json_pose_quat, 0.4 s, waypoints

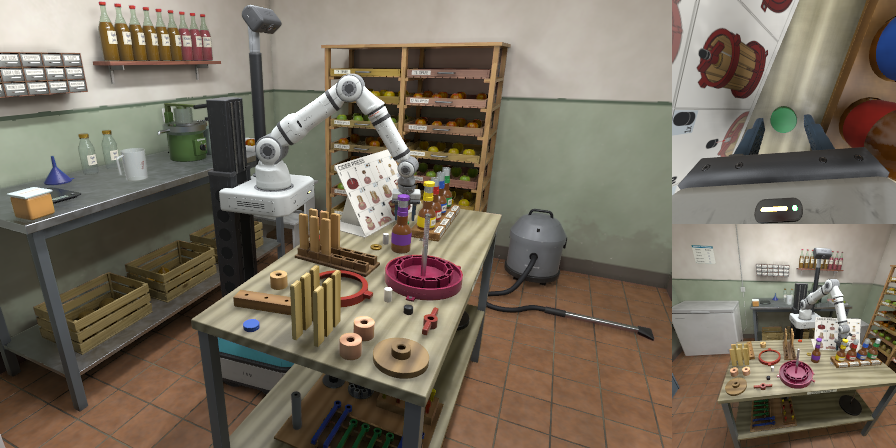R 597 122 34, -3 14 -99, 97 23 0, 56. Base. Camera 902 -1566 647, -32 88 -35, 94 34 0
{"arm": {"position": [0.597, 0.122, 0.034], "rotation": [0.057, -0.619, -0.782, -0.045], "gripper": 0.056}, "base": [0.000, 0.000, 0.000]}

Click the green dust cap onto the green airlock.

{"arm": {"position": [0.595, 0.124, 0.017], "rotation": [0.054, -0.619, -0.782, -0.042]}}
